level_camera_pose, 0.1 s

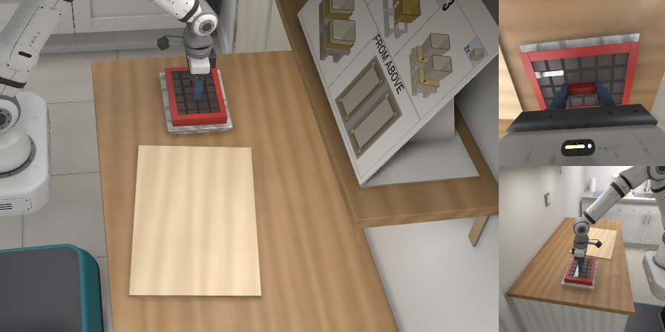R -27 1389 1560, -2 100 0, -17 0 99, 50. Base. Camera 2303, 6 73 68, 100 -8 0
R493847640498600500483500599050 B500500500

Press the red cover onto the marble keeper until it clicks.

R493851640498600499483500599040
